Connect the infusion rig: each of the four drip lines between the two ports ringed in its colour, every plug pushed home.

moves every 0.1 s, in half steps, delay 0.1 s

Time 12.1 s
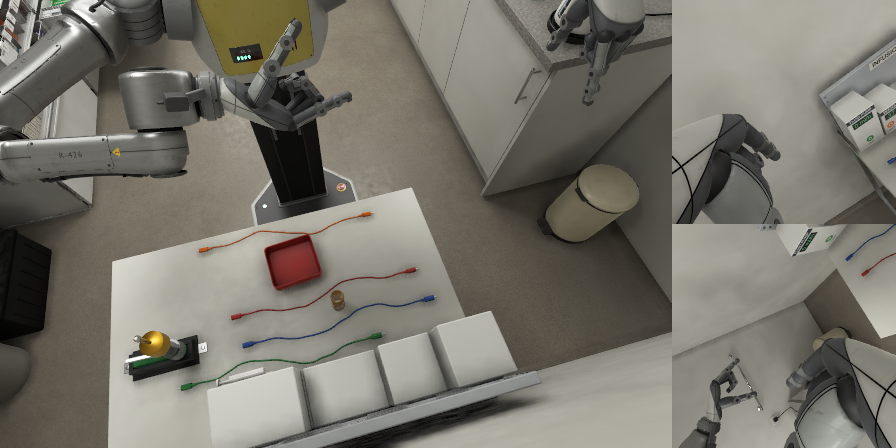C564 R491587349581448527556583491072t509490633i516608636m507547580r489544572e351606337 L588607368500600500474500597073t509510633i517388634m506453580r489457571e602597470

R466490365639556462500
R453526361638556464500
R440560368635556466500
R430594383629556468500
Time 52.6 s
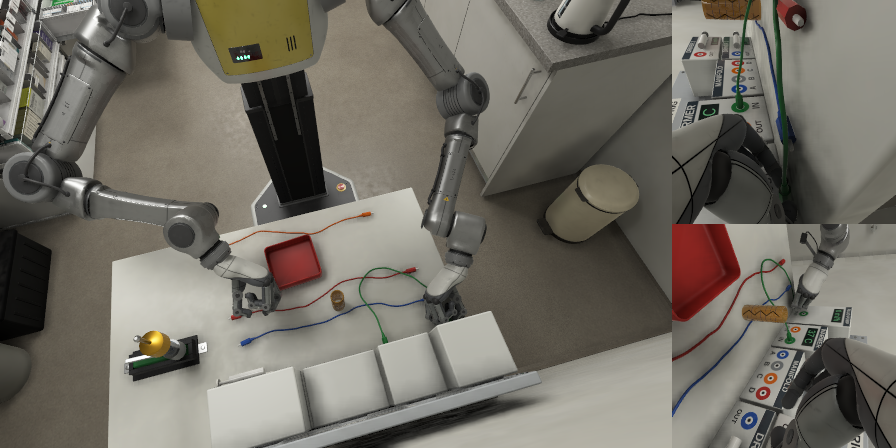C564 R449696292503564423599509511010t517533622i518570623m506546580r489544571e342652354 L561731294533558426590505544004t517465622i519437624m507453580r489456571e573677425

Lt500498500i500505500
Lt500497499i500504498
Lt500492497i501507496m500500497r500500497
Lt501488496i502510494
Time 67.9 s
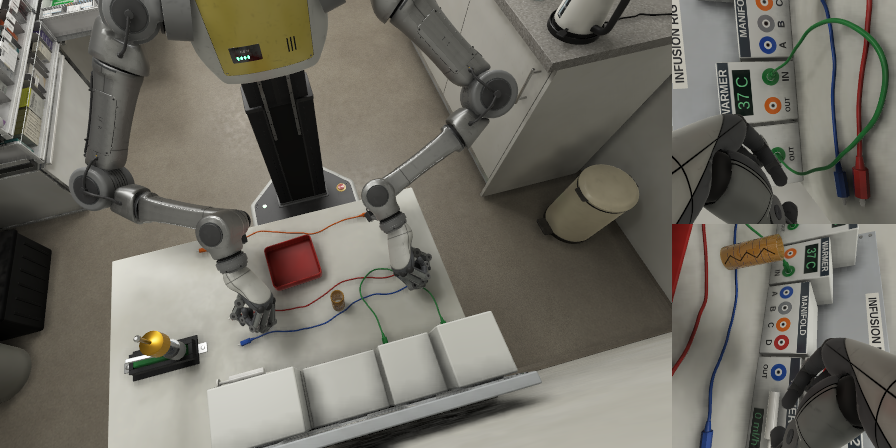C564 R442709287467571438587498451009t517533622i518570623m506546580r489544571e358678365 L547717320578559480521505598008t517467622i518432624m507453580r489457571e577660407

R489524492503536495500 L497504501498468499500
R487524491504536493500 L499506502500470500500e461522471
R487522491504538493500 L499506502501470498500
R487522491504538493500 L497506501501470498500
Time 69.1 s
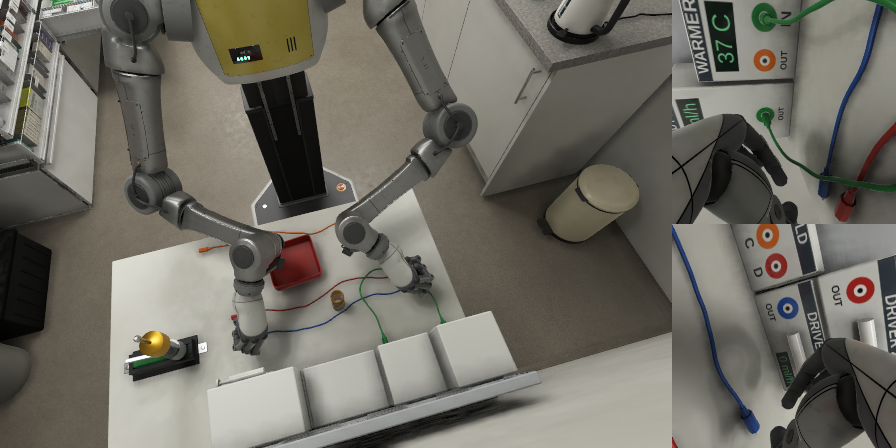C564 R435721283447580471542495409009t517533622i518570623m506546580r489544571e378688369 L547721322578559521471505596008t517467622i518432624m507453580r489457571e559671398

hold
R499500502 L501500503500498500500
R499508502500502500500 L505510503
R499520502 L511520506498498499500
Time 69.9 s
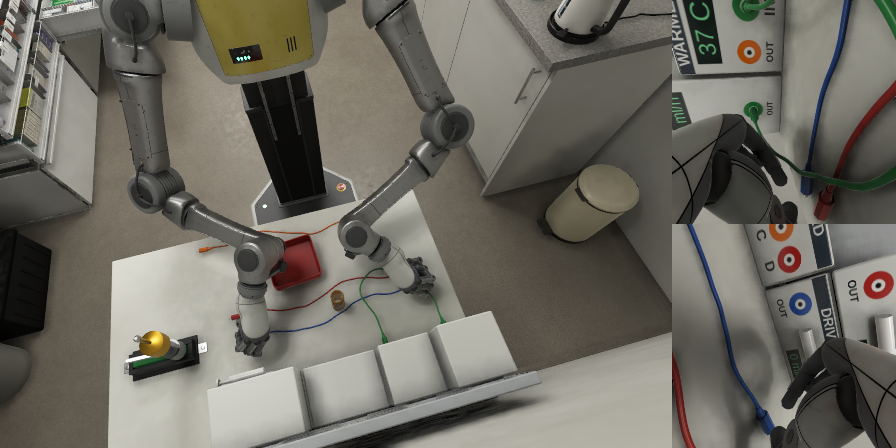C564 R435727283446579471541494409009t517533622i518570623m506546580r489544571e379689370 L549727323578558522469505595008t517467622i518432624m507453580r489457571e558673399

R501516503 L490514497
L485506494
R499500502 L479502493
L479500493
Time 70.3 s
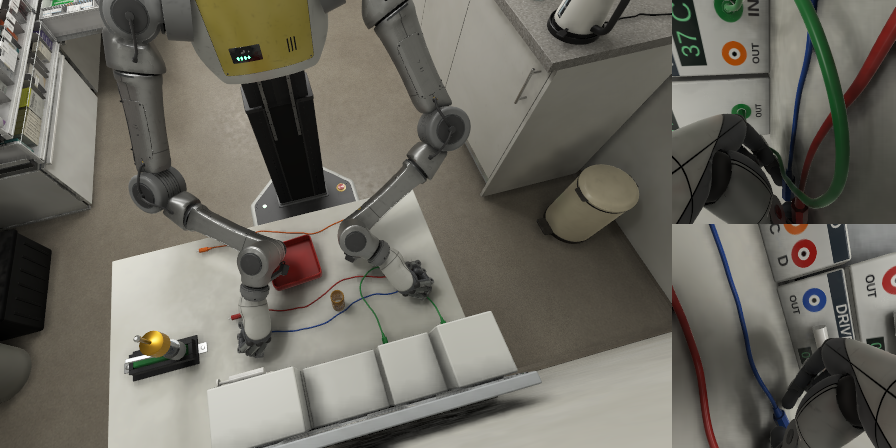C564 R435731283446579472540495409009t517533622i518570623m506546580r489544571e380690370 L547731322578558522469505595008t517467622i518432624m507453580r489457571e555674398

R499504502 L487502495
R499508502 L495506497i499500500
L499506502
hold
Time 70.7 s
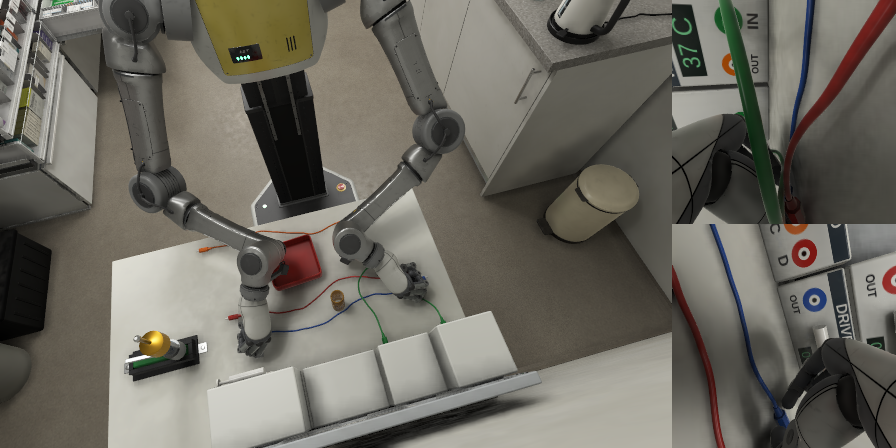C564 R435731283446579472540495409009t517533622i518570623m506546580r489544571e380690370 L545731321578558522469505595009t517467622i518432624m507453580r489457571e553674397

hold
hold
Rt500501501i500498501 Li500502500
Rt500504501i500496501 Li501505500
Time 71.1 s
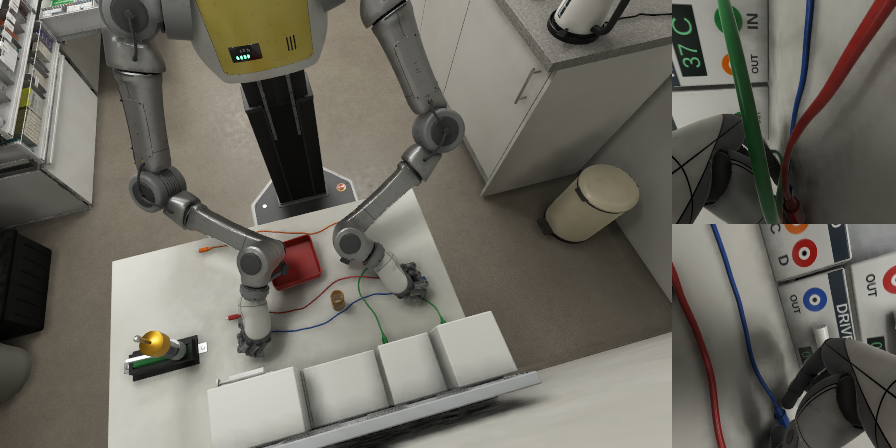C564 R435731283446579472540495409009t517533622i518570624m506546580r489544571e380690370 L545731321578558522469505595008t517467622i518432624m507453580r489457571e553674397

Ri501495500
Rt501504500i501494499 Li501505500
Rt501505500i501494499 Li500505500
Ri501495500 Li500506500
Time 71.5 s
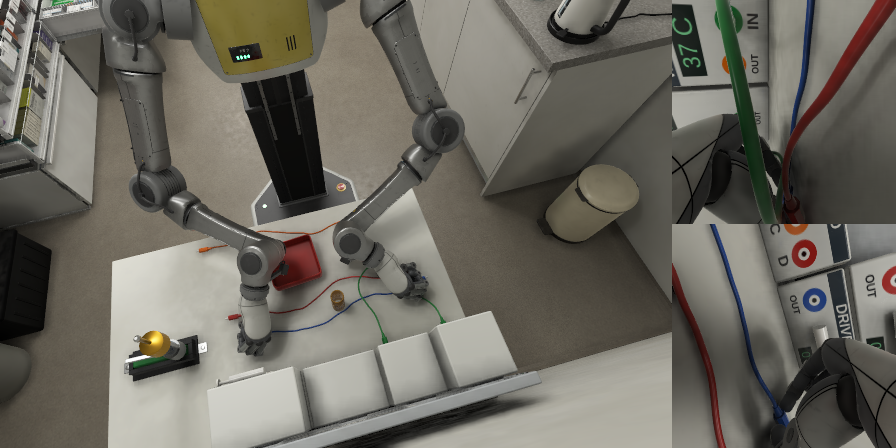C564 R435731283446579472540495409005t517534622i519565624m506546580r489544571e380690370 L545731321578558522470505595007t517467622i519436624m507453580r489457571e553674397

Rt501505500i501495500 Li501506500
Rt501505500i501495500 Li501507499
Rt500501500i500498499 Li501507499
Rt500504499i500495498m500501498r500500498 Li501508498
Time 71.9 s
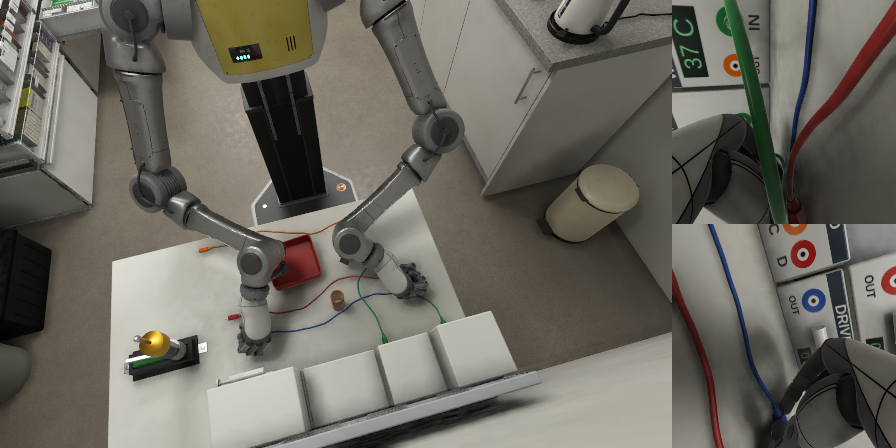C564 R435731283446579471540494409000t518538622i519563624m506546580r489544571e380690370 L545731321578558521470506595006t517467622i519438625m507453580r489457571e553674397

Rt500504498m500500496r500500497 Li501508498
Rr500500497 Li501508497
Rt500504499i501495498m500500497r500500497 Li501508497
Rt500504499m500500497r500500497
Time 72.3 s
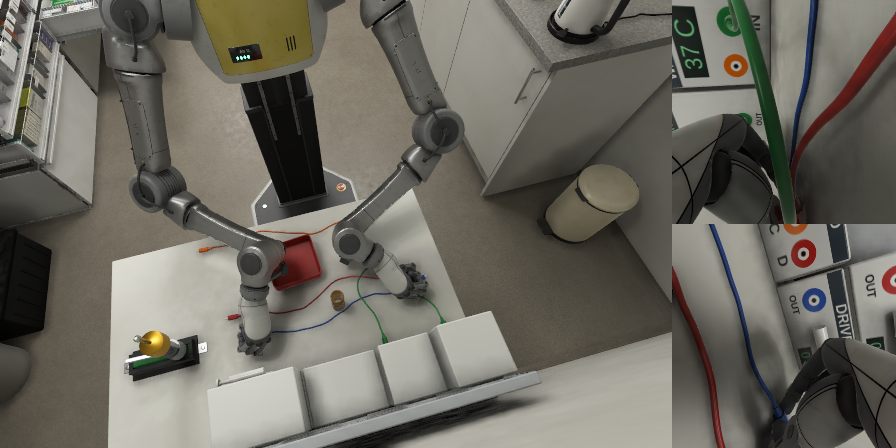C564 R435731283446579471540494409000t518538622i519562624m507547576r489544568e380690370 L545731321578558521470506595004t517467622i519441626m507453580r489457571e553674397

Lt500497499i501505497
Rt500504499m500500497r500501497 Lt501494498i502507496m500500497r500500498
Lr500500497
Rt500504499m500500497r500501498 Lt500495499m500500496r500500497
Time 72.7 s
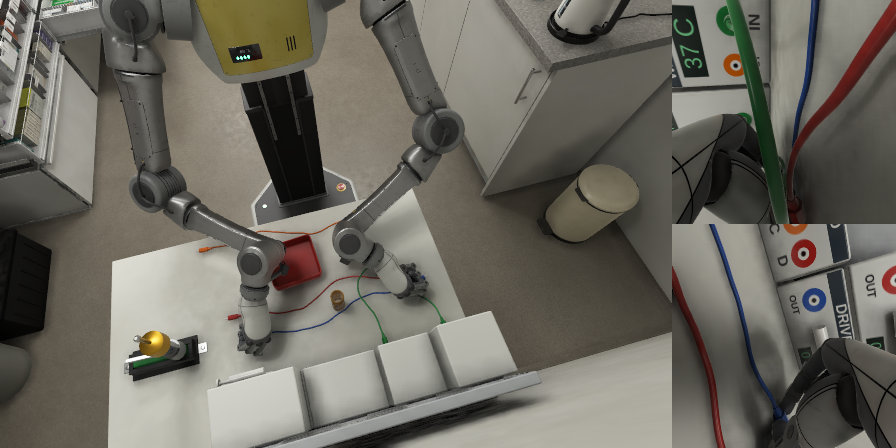C564 R435731283446579471540494409000t518538622i519562623m507547573r489545564e380690370 L545731321578558522469506595003t517466622i519441625m507453578r489457570e553674397

R498508504500496500500 Lt500496499m500500497r500500497
R498506504500486500500t500504499m500501498r500501498 Lt500496499m500500497r500500497
R497504505500476500500 Lt500496499m500500497r500500497
R495504504502468501500
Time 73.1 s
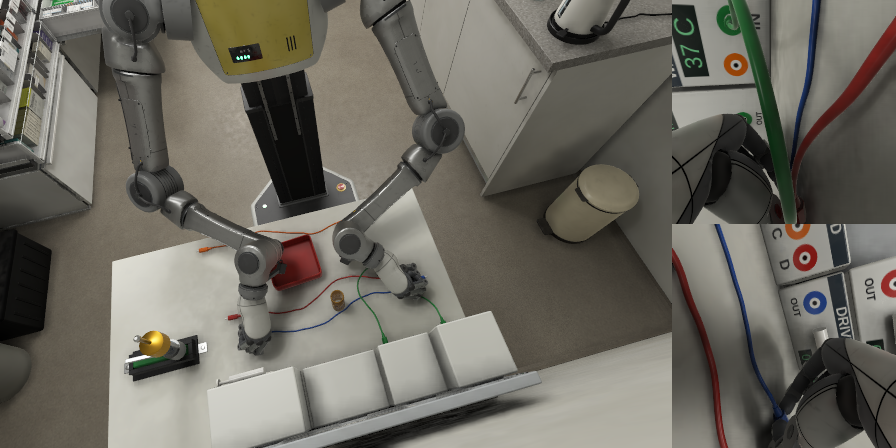C564 R435731283448579468546494411000t518538622i519562623m507547570r489546562e378690371 L545731321578558522469506595002t517466622i520441625m507453574r489457566e553674397

R495504504502462501500 Lt500496499m500500497r500499497
R495504504498462504500
R497504505492462507500
R497504505487466511500e456482498 Lt500496499m500499498r500498499
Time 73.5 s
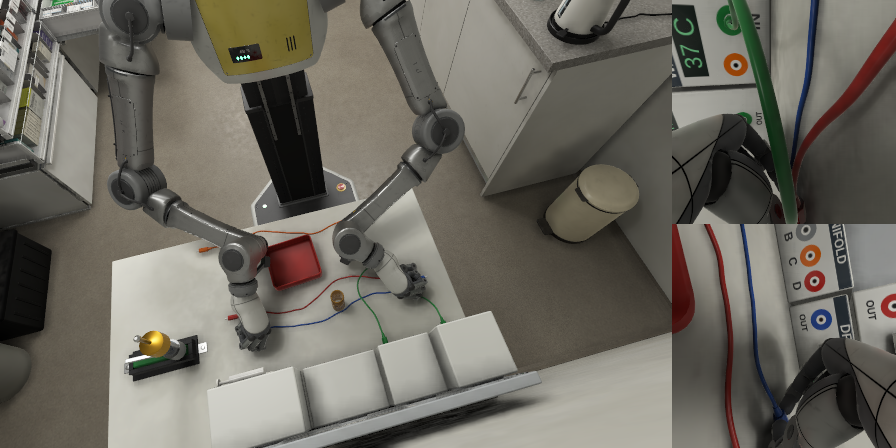C564 R435731283457577453569494428001t518538622i519562623m507548570r489546561e366687371 L545731321578558522469506595002t517466622i520441625m507453571r489456563e553674397

R497504505484468514500
R497504505481468515500
R497506505479470514500
R497504505479474514500
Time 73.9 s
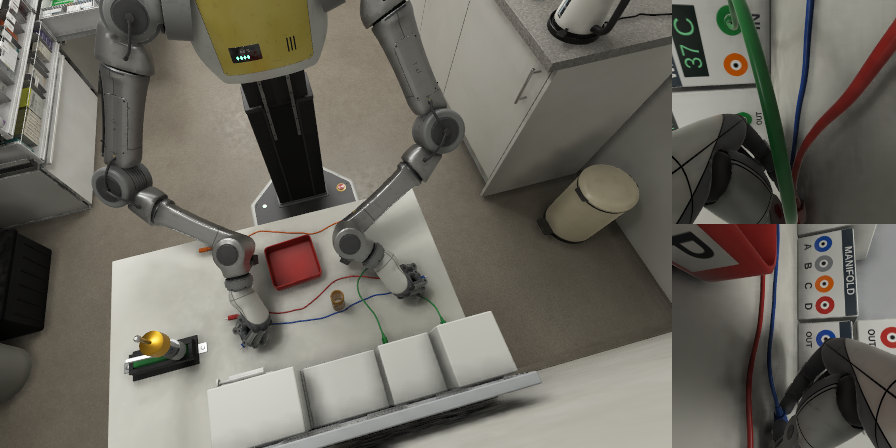C564 R435731283462566435583494445001t518538622i519562624m507548570r489546561e359684372 L545731321578558522469506595003t517466622i520441625m507452569r489454562e553674397

R496504503483478511500
R497506501490486506500
R499506502
R499506502
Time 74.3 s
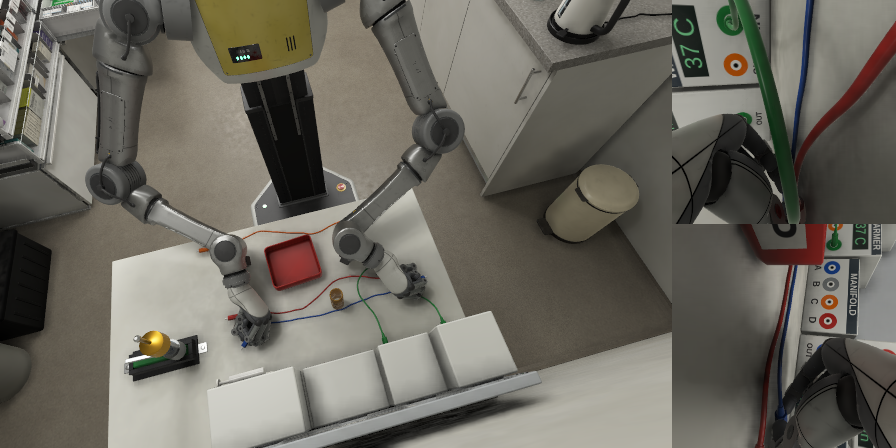C564 R435731283466558426589494454001t518538621i519562624m507548570r489546561e356684373 L545731321578558522469506595003t517466622i520441625m507452569r489454562e553674397

hold
hold
hold
Rt500507498i502492496r500500501 Lt500493498i501510495
Rt500510497i502488494 Lt501489497i502514493
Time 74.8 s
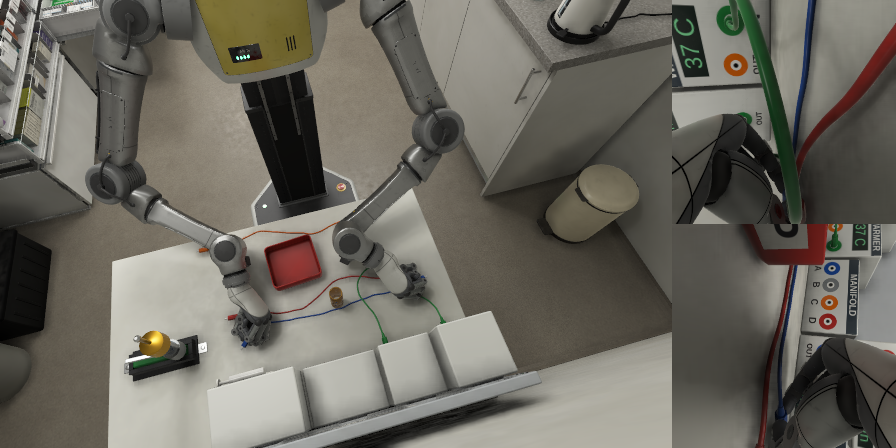C564 R435731283466558426589494455001t518538621i519562624m507548570r489546562e356684373 L545731321578558522469506595003t517466622i519442624m507452569r489454562e553674397

R499504502t500511497m500501499r500500499 L501506503t501489497m500500499r500500499
R499496502t500511497 L501496503t501489497
R497486501t500511497 L500486504t501489496
R497472501t500511496m500500499r500501499 L503474504t501488496m500499499r500500499
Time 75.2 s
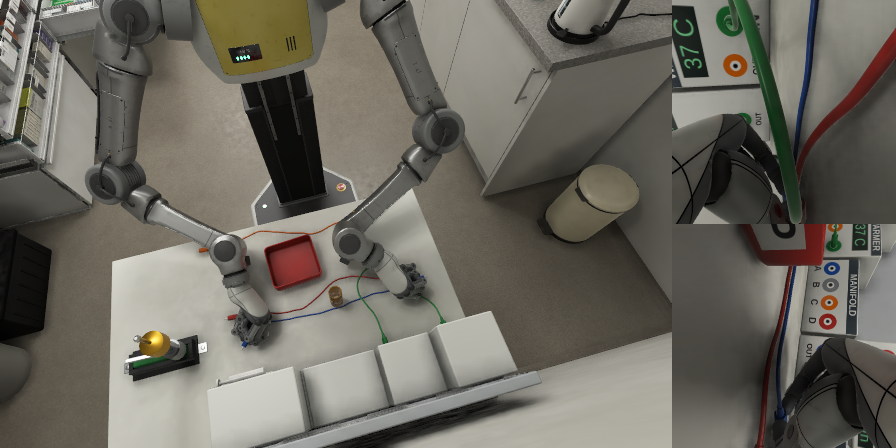C564 R435730283466559426589494454000t518539622i519561623m507549569r489546561e356683373 L545730321578559522469505595002t517466622i520443624m507452568r489454561e554674397

R499464502t500507497i502493497 L501466503t501492497i502509495
R500474504t500504499i501496499 L500474504t500495499i501506497
Rt500504499 Lt500495499
Rt499504499i500495498r500500501 Lm500500501
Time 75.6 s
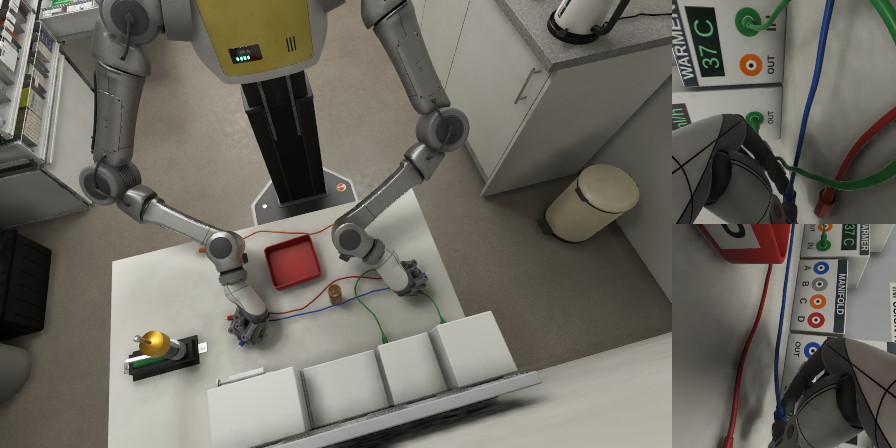C564 R435725283466558426589494455001t518538622i519562624m507549568r489547560e354682372 L545725321578558522470505595003t517466622i520443624m507451568r489454560e555673397

Rt499504498m500500501 L502500501r500500501
Rt500505498
Rt500505498
Rt499505499r500499500
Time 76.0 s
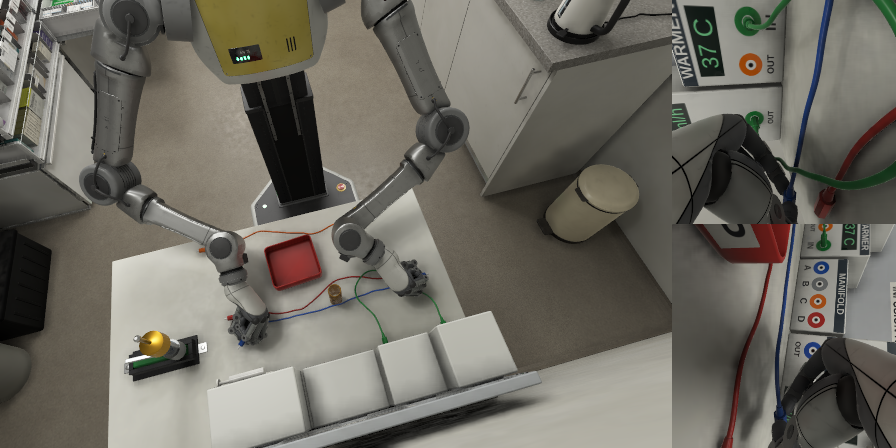C564 R435725283466558426589494454001t518538622i519562624m507549569r489547561e354682372 L545725321578558522469505595003t517467622i519443624m507451568r489454561e555673397

Rt499505499 L503500504
Rt499505499
Rt499505498
Rt499505498
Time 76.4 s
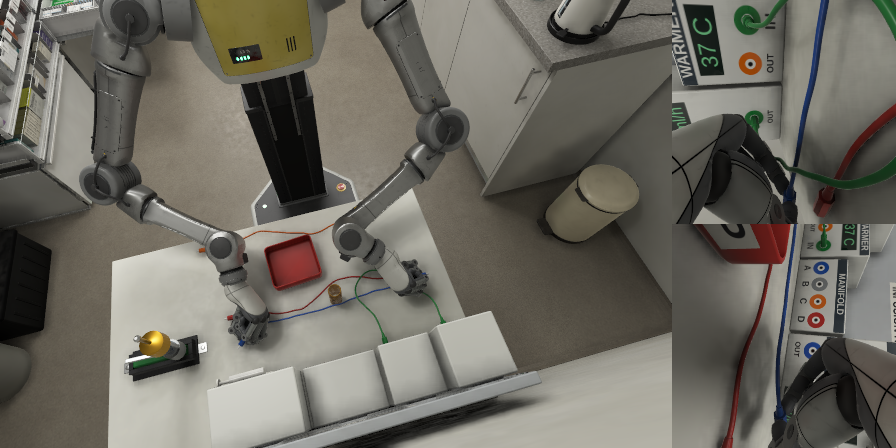C564 R435725283466558426589494454001t518538622i519562624m507549569r489546561e354682372 L545725321578558522469505595003t517467622i519443624m507451568r489454561e555673397

Rt499505498
R503496499500502500500t499505498 L501496498
R506490492500508500500t499504499 L504492493
R513476484500518500500t499505499 L505486487
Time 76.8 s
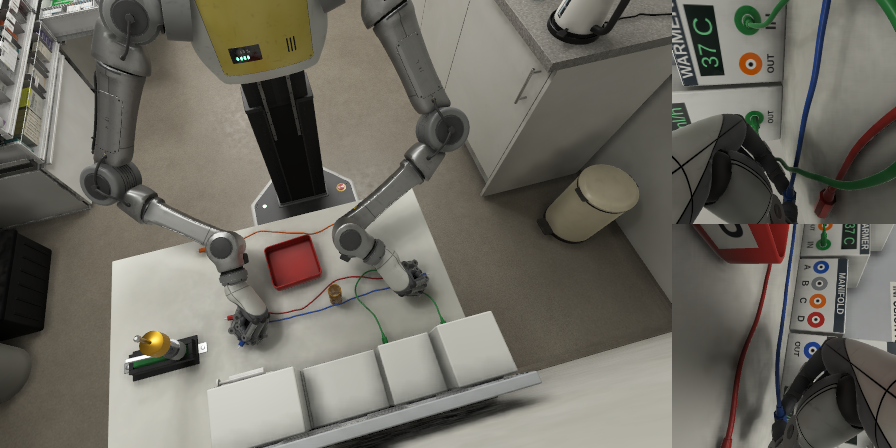C564 R435725282465558427588494453001t518538622i519562624m507549569r489546561e355682372 L545725321578558522469505595003t517467622i519443624m507451568r489454561e555673397

R520460479500526500500t499505499e556502470 L507478479e499482481
R523440478500532500500t499505498i501494497e565500466 L506468476e502476479
R520420483500536500500t499505498e569498464 L506456480500502500500
R515404492499536502500t499506498i501493497m500500499e566494464 L503448490499504502500
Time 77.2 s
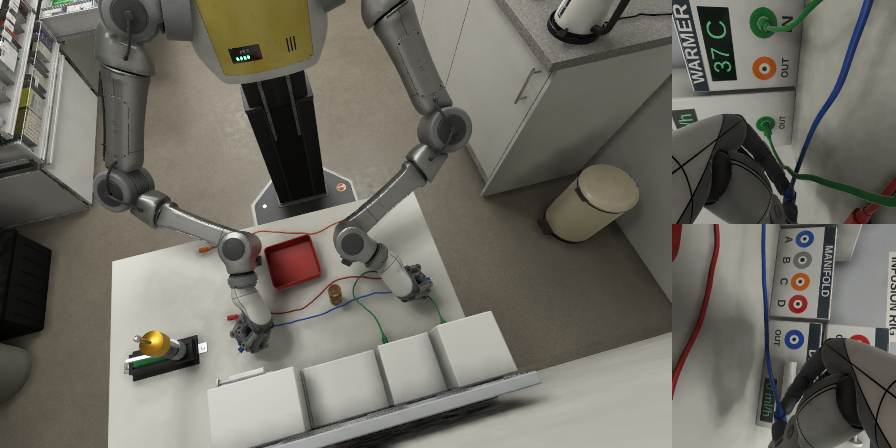C564 R438716278452559435578494438001t518538622i519562624m507549569r489546561e364683367 L547720316578558522470505595003t517467622i519443624m507451568r489454561e555670394

R512394499499532502500t500508497i502492496r500501499e561488464 L502440496499506502500
R509390505500528500500t500509497i502491496e555482463 L500436500500506500500
R507390508500520500500t500510496i502490495 L498434504500506500500
R505394512499514502500t500511496i502489495 L495432506500506500500
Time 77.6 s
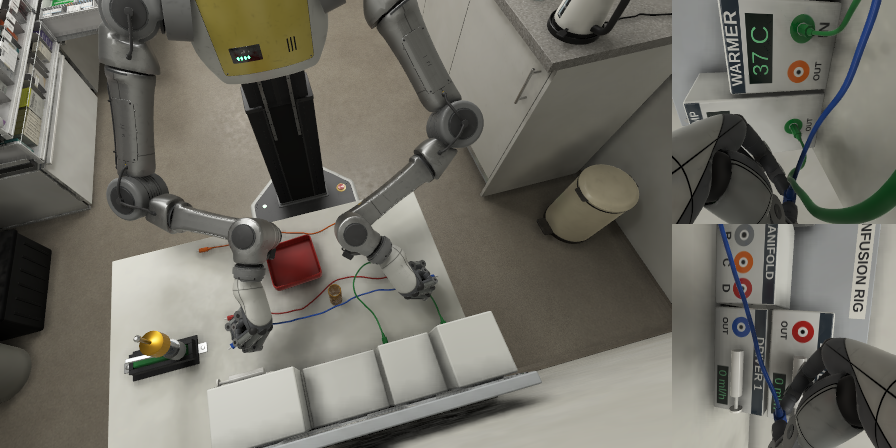C564 R440693278439559447562494422000t518538622i520561623m507549568r489547560e377680359 L547707315579559518474505596003t517467622i519443624m507451568r489454561e561664393

R502398514499512502500t500511496 L493432510501506498500t500493498i501507497
R496416525t500511496 L490442524501506498500
R490438540500506500500t500511496 L483456541500508500500t501492498i502508496r500500499
R485468555t500511496 L477474558500510500500t501491497i502509495e523498521
